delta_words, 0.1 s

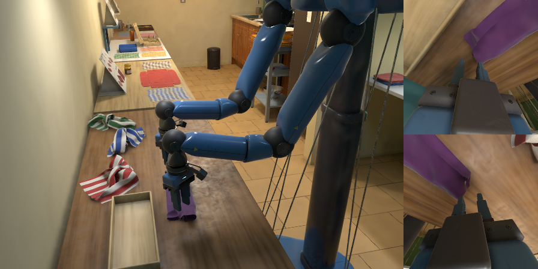R -134 661 1168, 4 100 3, -90 2 44, 30. L -78 662 896, 5 100 0, 65 -3 76, 30. Base. Camera 1540, -1 42 91, 100 2 0

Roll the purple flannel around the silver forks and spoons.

R right 4 up 1 away 6 ccw 9 L right 7 up 2 near 4 cw 9 tipleft 1 B500500500
